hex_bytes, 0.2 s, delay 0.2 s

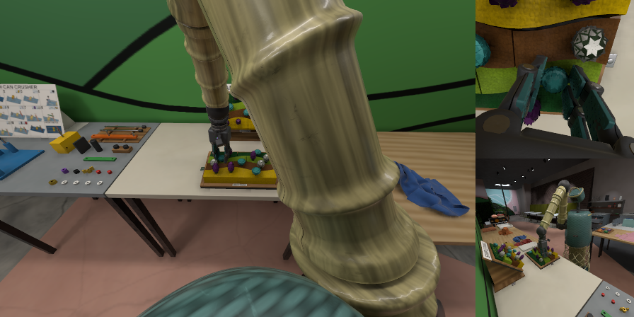R -73 466 553, -1 100 0, -97 -1 23, 33. Base. Head -28 41. Camera 535, 0 66 76, 100 0 0

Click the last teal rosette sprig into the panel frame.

7FD7FC7F080A7FA7FD927800800800800800
